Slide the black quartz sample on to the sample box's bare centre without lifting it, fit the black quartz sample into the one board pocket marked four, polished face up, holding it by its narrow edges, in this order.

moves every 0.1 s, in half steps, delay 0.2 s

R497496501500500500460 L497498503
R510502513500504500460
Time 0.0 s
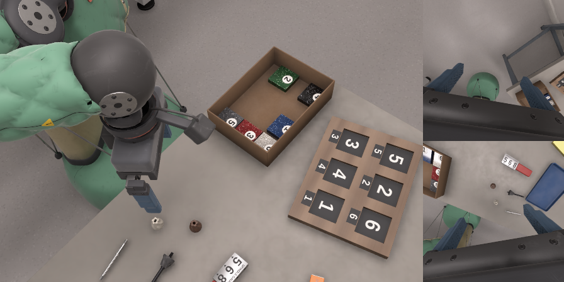C559 R466639322500600500493500400110e341579301 L576636461500600500493500400110e516599571

R528508533500508500460 L499496502
R546514551500512500460
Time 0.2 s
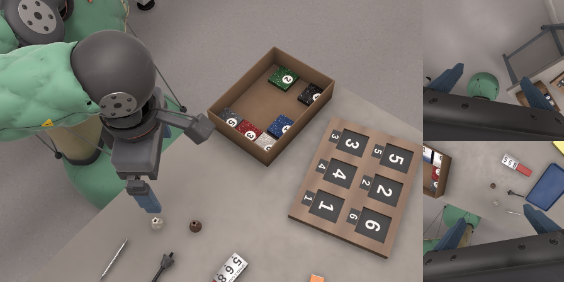C559 R467639323500600500492500400095e342579301 L575636461500600500493500400110e516599571

R560520564500516500460 L499498502
R565522568500518500460e606496472
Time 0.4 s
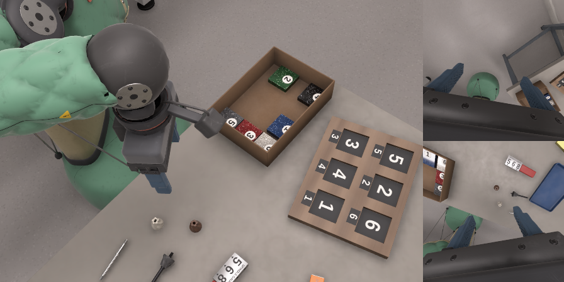C559 R470640326500600500489500401063e345578300 L576636461500600500493500400110e516599571

R564522570501518498465
R561522566501516498500
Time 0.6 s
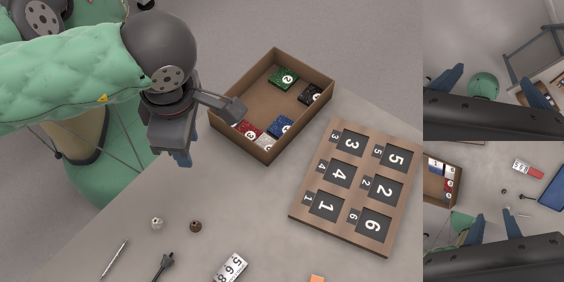C559 R480643335499600500481500402016e359576297 L576636461500600500493500400110e516599571

R561520568501516498500
R561520568501516498500
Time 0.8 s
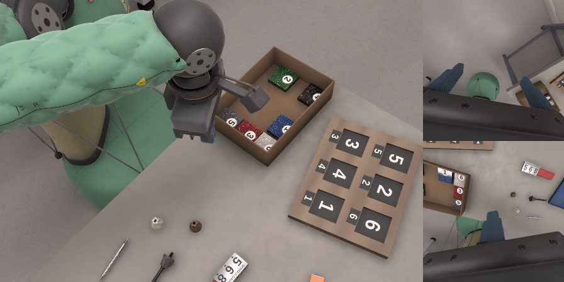C559 R487646342499600500474500403000e369573297 L576636461500600500493500400110e516598571

R566522570501518498500
R571524575501520498500e619438547 L497498501
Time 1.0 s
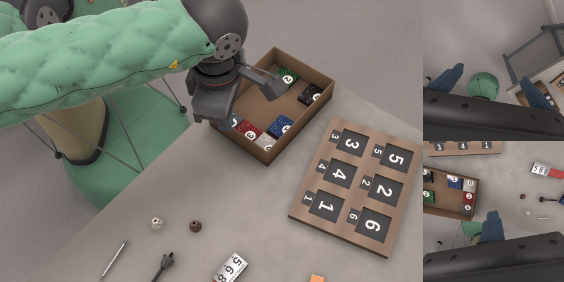C559 R493649349499600500469499405000e379568299 L576636461500600500493500400110e516598571

R569522574501520498500e619456542
R569522574501518498500e618470540
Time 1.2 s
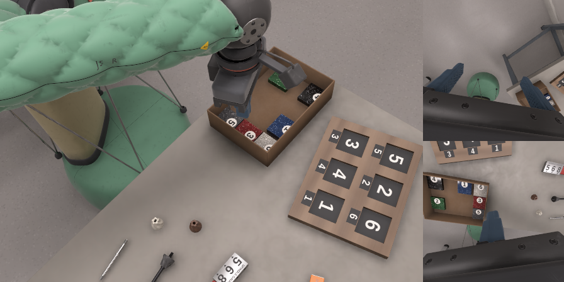C559 R501652356499600500461499408000e391561304 L576636461500600500493500400110e516598571

R570524572501518498500e621484537
R570524572501520498500e622502529
